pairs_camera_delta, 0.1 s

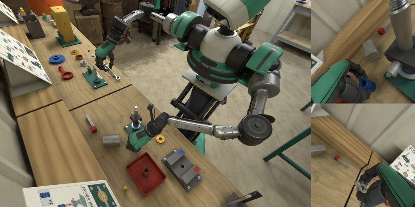R -256 -187 818, -9 66 74, -78 42 -47, 16, tips 15 29 124, 24 59 126, 6 61 125, -10 43 56, -22 42 51. L -93 207 764, -9 66 74, 94 -19 29, 25, tips 15 -25 124, 24 -66 125, 6 -65 125, -10 -40 65, -21 -39 58. Camera 755, 10 -67 -74

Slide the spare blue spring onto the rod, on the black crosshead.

R: position x=+0 y=+0 z=+0 grip=-15 thumb thumb_x=+2 thumb_y=+20 thumb_z=-6 index index_x=-2 index_y=-11 index_z=-4 middle middle_x=+0 middle_y=-9 middle_z=-4 ring ring_x=+0 ring_y=+0 ring_z=+0 little little_x=+0 little_y=+0 little_z=+0 | L: position x=+1 y=-9 z=-8 rotation rx=+0.1 ry=-0.5 rz=-0.6 grip=-16 thumb thumb_x=+1 thumb_y=-15 thumb_z=-4 index index_x=-1 index_y=+6 index_z=-2 middle middle_x=+0 middle_y=+7 middle_z=-3 ring ring_x=+0 ring_y=+0 ring_z=-3 little little_x=+1 little_y=-1 little_z=-2
